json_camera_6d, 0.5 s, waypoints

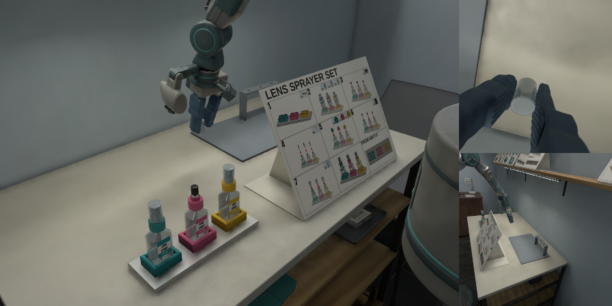R -84 -69 975, -18 76 63, -70 35 -63, 22. Base. Camera 532, -1 -88 -48
{"arm": {"position": [-0.084, -0.069, 0.975], "rotation": [0.694, 0.552, -0.462, -0.696, 0.352, -0.625], "gripper": 0.022}, "base": [0.000, 0.000, 0.000]}

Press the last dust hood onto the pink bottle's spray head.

{"arm": {"position": [-0.074, -0.015, 0.834], "rotation": [0.696, 0.545, -0.468, -0.696, 0.351, -0.627], "gripper": 0.013}, "base": [0.000, 0.000, 0.000]}
